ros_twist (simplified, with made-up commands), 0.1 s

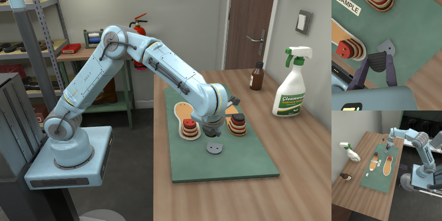R 624 -143 107, 26 40 -88, 73 -68 -9, 40. Base. Camera 456 -762 584, 0 85 -52, 100 -3 -4

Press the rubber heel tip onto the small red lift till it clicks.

twist: {linear: {x: -0.048, y: 0.076, z: 0.011}, angular: {x: 0.01, y: -0.11, z: 0.68}}
gripper: {position: 0.032}
cmd_vel: {linear: {x: 0.000, y: 0.000}, angular: {z: 0.00}}
